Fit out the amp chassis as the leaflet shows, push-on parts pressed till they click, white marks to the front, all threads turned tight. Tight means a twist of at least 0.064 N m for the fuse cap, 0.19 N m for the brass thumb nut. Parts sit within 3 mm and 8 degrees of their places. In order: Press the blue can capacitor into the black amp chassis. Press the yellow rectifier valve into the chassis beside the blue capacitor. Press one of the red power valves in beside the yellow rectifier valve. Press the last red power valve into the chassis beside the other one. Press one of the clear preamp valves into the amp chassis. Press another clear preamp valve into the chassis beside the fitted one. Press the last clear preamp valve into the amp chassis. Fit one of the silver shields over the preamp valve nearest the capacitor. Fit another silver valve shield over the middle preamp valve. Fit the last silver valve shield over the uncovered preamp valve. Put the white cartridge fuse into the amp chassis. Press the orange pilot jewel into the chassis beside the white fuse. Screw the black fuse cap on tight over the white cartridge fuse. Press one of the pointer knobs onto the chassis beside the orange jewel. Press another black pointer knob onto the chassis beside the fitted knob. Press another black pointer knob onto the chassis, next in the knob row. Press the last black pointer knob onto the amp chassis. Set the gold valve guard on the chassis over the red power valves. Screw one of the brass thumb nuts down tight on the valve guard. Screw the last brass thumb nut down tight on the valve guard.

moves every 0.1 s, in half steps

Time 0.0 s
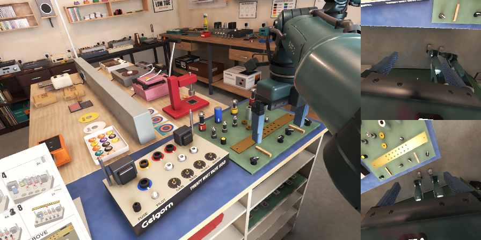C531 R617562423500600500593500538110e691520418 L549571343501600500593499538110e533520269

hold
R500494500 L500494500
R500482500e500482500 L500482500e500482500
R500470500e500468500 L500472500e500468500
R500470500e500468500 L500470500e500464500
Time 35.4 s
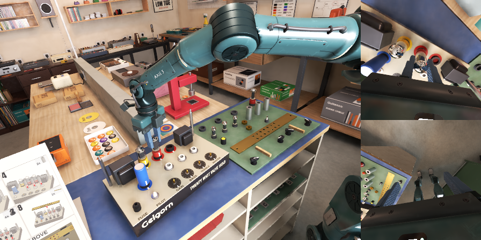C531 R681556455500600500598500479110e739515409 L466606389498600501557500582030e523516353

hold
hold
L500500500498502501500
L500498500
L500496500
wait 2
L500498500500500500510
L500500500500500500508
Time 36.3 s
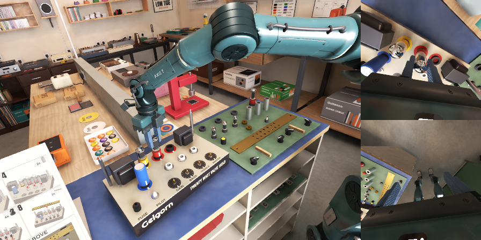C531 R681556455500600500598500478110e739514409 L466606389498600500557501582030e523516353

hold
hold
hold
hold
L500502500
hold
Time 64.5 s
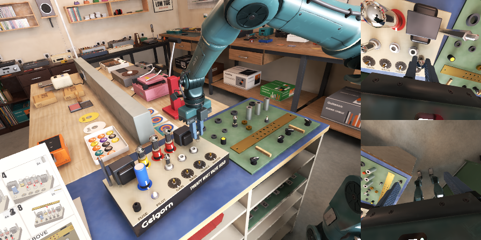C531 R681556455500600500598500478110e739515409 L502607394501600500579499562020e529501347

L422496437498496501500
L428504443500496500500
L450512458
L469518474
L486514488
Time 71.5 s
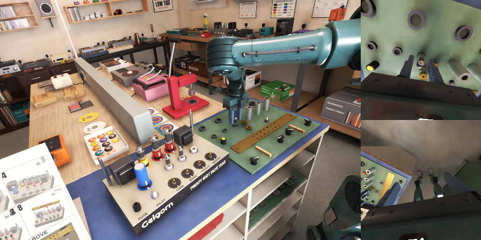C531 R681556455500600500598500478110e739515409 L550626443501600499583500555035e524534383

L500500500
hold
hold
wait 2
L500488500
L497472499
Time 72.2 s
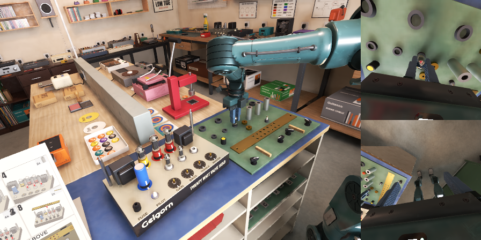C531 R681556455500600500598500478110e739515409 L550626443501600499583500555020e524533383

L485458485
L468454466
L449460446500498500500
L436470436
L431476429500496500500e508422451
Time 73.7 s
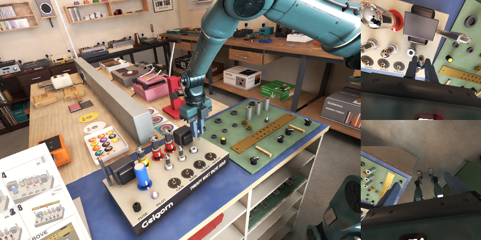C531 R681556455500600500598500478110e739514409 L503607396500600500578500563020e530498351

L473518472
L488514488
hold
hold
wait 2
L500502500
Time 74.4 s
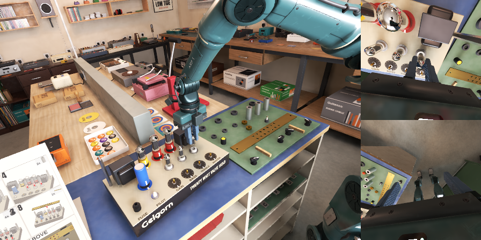C531 R681556455500600500598500478110e739514409 L500610392500600499577500563020e529499350

L500508500502498499500
L501512497
L500512500
L500512500
L500512500
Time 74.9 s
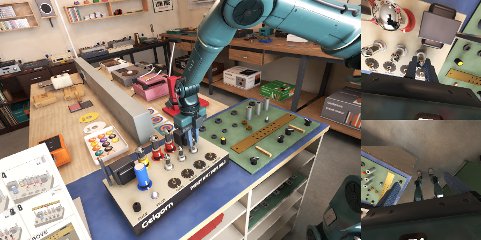C531 R681556455500600500598500479110e739514409 L500612392501600500577500564020e528501351

L500514500
L500516500
L500520500
L500524500
L500526500
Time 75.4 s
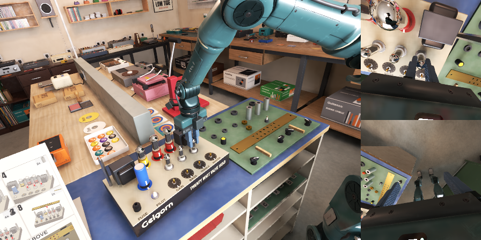C531 R681556455500600500598500478110e739514409 L500614392500600500577500564020e528502351

L498498501
hold
hold
hold
hold
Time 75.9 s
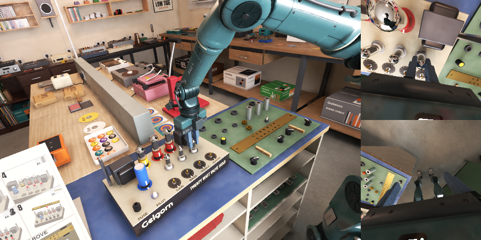C531 R681556455500600500598500478110e739515409 L500614392501600500577500564020e528502351

hold
L500498500500500500510
L500498500500500500508
hold
hold
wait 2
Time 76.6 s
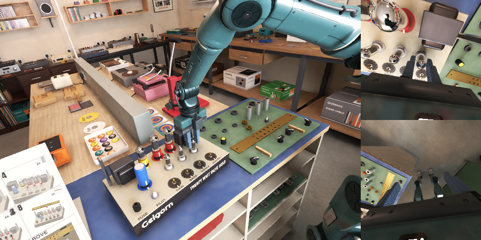C531 R681556455500600500598500479110e739514409 L500613392501600500577500564028e528501351

L502480499
L503458501
L503430503
L509420511500500500514
L528444540
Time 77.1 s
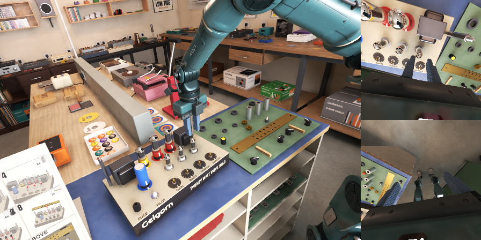C531 R681556455500600500598500479110e739514409 L501599394500600500577500564033e532495347

L545482572500502500500
L553506590
L552510593499504498500
L550510594
L550510594502504499500
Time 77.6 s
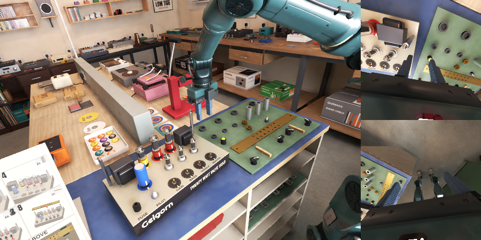C531 R681556455500600500598500478110e739514409 L515600417501600499578500562042e529497359

L554512592501504502500
L556512592501504502500
L559514588502504499500
L562514585502504499500
L568514580500504500500
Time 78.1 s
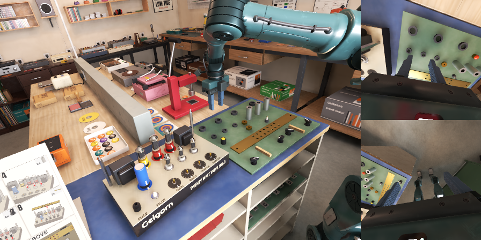C531 R681556455500600500598500478110e739514409 L530603440501600500581500559042e525510373

L575516575500504500500
L580516566
L582518557503502501500
L591520546503504501500
L597522535500504500500
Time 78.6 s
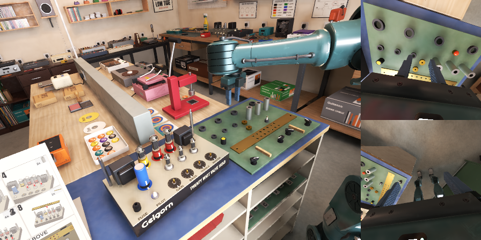C531 R681556455500600500598500479110e739514409 L553608455500600500583500557042e525535385

L595524521
L589526510500502500500
L567528500
L542524496
L518516497
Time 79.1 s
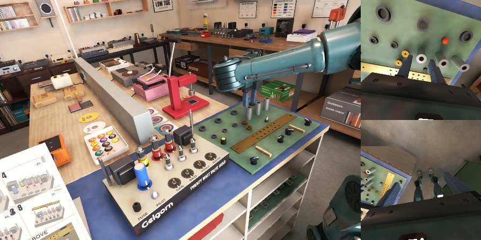C531 R681556455500600500598500478110e739514409 L570614457500600500583500556042e531551393

hold
hold
hold
L499510498
L499520498
L499530498
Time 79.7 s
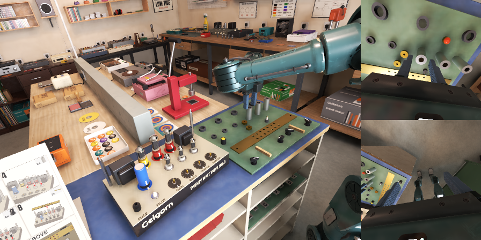C531 R681556455500600500598500479110e739514409 L570617457500600500583500556042e531552393

L500534500
L500534500
L500526500
L500514500
hold
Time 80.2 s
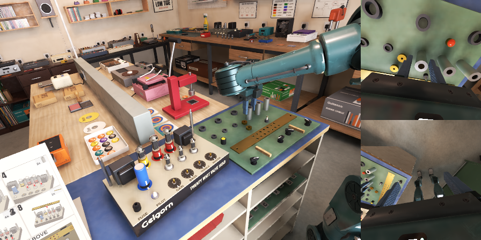C531 R681556455500600500598500478110e739514409 L570624457500600500583500556042e532555393

hold
L500500500500500500474
hold
hold
hold
hold
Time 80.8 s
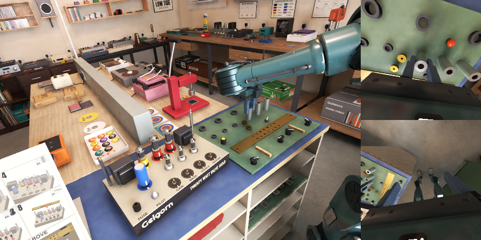C531 R681556455500600500598500478110e739514409 L570624457500600500583500556028e532555393

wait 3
L500488500
L500474500
L500456500
L496444495
L471446473
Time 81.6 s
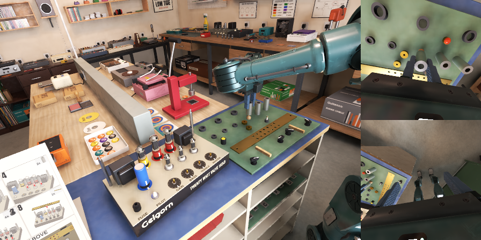C531 R681556455500600500598500478110e739514409 L570615456500600500583500556028e531551392

L444456450
L427466435
L423470430499498498500
L422474429e498352442
L420474429500498500500
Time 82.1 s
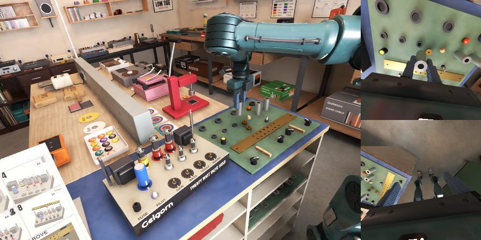C531 R681556455500600500598500478110e739515409 L552606440501600500583499557028e524517378

L421476431500496500500
L420476429
L420476429498498501500
L422476429498498501500
L422478429500496500500
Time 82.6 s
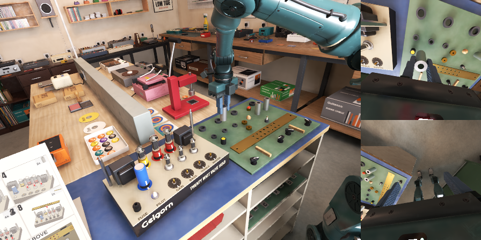C531 R681556455500600500598500479110e739515409 L531600422501600500581499559028e529496364

L420478429500496500500
L420478427500496500500
L421480427498496501500
L420480429
L420480429498498501500
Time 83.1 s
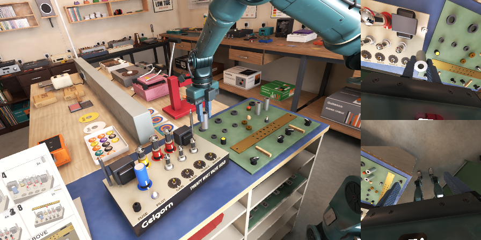C531 R681556455500600500598500478110e739515409 L512595405501600500579499561028e533492349

L420482427500498500500
L421486427500496500500
L421488427
L422490429498498501500
L421498431498498501500
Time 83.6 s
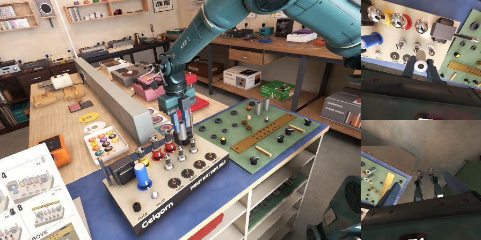C531 R681556455500600500598500478110e739515409 L489591384501600500578499563028e534495339

L427508435
L448520454
L471524473
L487518490
L497506497501498502500
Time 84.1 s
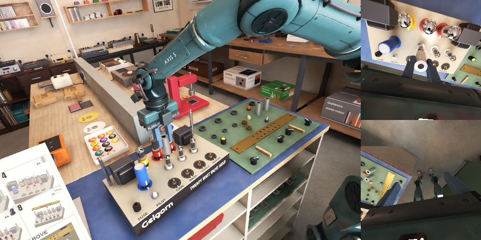C531 R681556455500600500598500478110e739515409 L477595373501600500577499564028e532502337

hold
hold
hold
L497512503e494502511
L496526506
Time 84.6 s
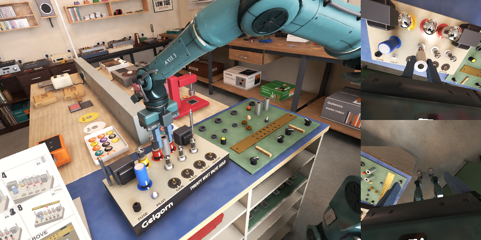C531 R681556455500600500598500478110e739514409 L477595374501600500577499564028e531502337

L498546505498502501500
L499556503
L498548501500500500500
L499532498
L502520499
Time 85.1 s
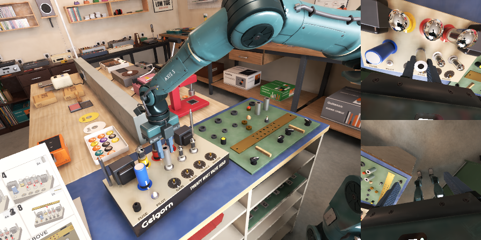C531 R681556455500600500598500479110e739514409 L477607374501600500577500564028e528508341

L500514500
L500510500
L500508500
L500506500
hold
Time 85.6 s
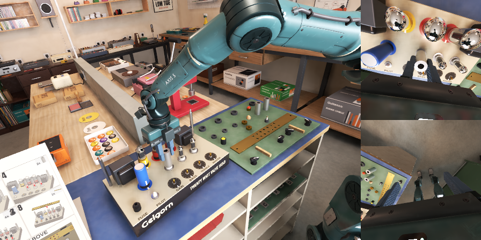C531 R681556455500600500598500478110e739514409 L477609374500600500577500564028e528509341

hold
hold
hold
L500504500
L500502500
L502502499
hold
L502504499
L502506499
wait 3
L503504497
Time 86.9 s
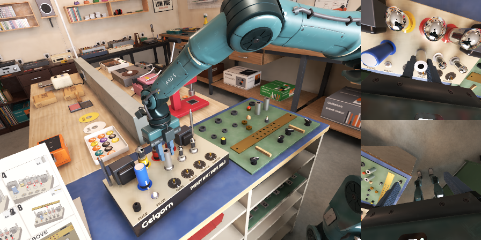C531 R681556455500600500598500478110e739514409 L477609374500600500577500564028e528509341

L505502496
hold
L503498501
L501498502
L498498501
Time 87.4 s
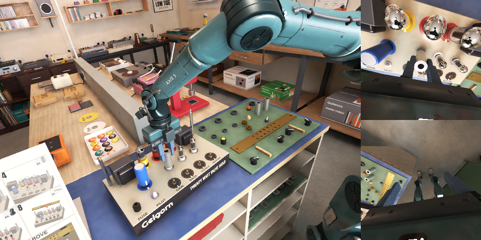C531 R681556455500600500598500478110e739514409 L477609374500600499577500564028e528509341

hold
L499502498
hold
L502504499
hold
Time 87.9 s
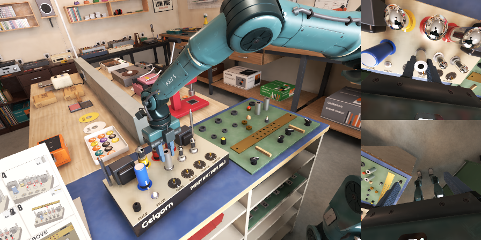C531 R681556455500600500598500478110e739514409 L477610374500600500577500564028e528509341

hold
L500502500
hold
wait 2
L500502500
L500506500
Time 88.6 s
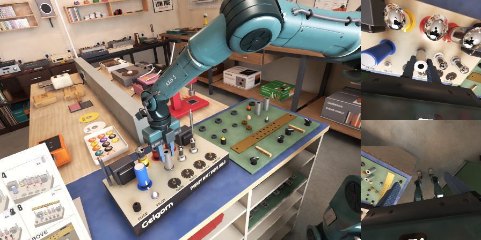C531 R681556455500600500598500478110e739514409 L477610374501600500577500564028e528509341

L500510500
L500512500
L500516500
L498520501
L498526501
